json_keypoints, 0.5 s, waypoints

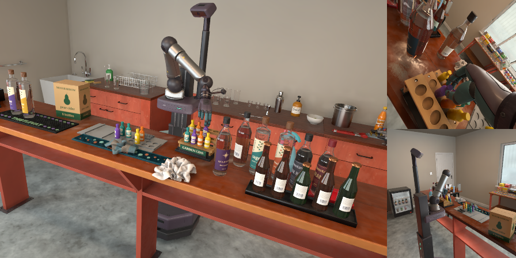R 455 392 170, 0 0 -100, 92 40 0, 10, tips 15 33 124, 24 58 126, 6 57 125, -10 42 57, -22 42 51. Base. Camera 1826 819 674, -88 -32 -35, -37 92 9
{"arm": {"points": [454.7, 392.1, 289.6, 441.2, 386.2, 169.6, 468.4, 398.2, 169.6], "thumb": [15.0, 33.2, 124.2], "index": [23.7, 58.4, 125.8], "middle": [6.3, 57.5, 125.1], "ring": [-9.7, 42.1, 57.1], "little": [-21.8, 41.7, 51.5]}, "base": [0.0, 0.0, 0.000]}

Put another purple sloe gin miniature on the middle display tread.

{"arm": {"points": [454.6, 392.1, 289.6, 435.8, 384.0, 169.6, 473.5, 400.5, 169.7], "thumb": [14.8, 25.9, 124.3], "index": [24.0, 66.7, 125.7], "middle": [6.4, 66.0, 125.2], "ring": [-9.7, 42.1, 58.0], "little": [-21.2, 40.9, 52.0]}, "base": [0.0, 0.1, 0.000]}
